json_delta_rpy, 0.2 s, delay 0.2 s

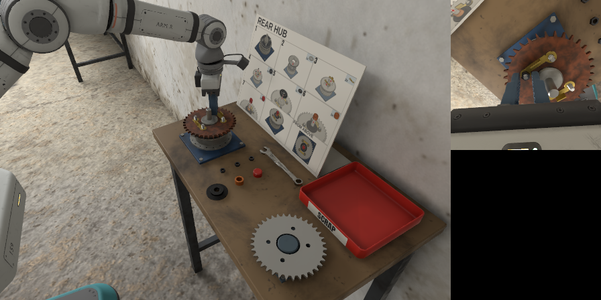R 730 160 96, -1 0 -100, -41 -91 0, 18. Base. Camera 498 -594 605, 25 72 -65, 93 -36 -4

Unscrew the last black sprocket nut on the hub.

{"arm": {"position": {"x": 1.8, "y": 1.0, "z": -0.1}, "rotation": {"roll": -0.1, "pitch": 0.1, "yaw": -26.0}}}
